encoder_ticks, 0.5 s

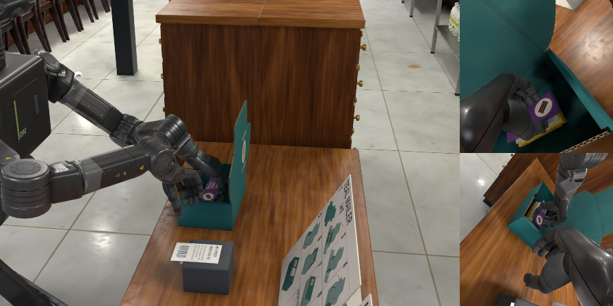R joints 87 42 -91 95 98 -48 -43, 516 -100 133, 25 -2 -97, 7 100 0, 41, tips 15 19 125, 21 74 125, 4 75 125, -13 75 122, -28 77 109. L joints 46 16 -46 95 13 -91 39, 549 95 64, 0 13 -99, -100 4 0, 35, tips 15 -21 124, 21 -70 125, 4 -71 126, -13 -69 121, -27 -67 109. Torso joints 294. Base. Camera 827 -1425 929, -13 89 -43, 99 14 0
3040,2531,1010,3130,3167,1501,1559,41,15,19,125,21,74,125,4,75,125,-13,75,122,-28,77,109,2574,2231,1527,3126,2194,1012,2493,35,15,-21,124,21,-70,125,4,-71,126,-13,-69,121,-27,-67,109,294,0,0,2048

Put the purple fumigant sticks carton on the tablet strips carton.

3040,2531,1010,3130,3167,1501,1559,40,15,19,125,21,74,125,4,74,125,-13,75,122,-28,77,109,2573,2231,1528,3124,2195,1015,2494,40,15,-18,124,21,-74,125,4,-74,126,-13,-72,121,-27,-70,109,294,0,0,2048
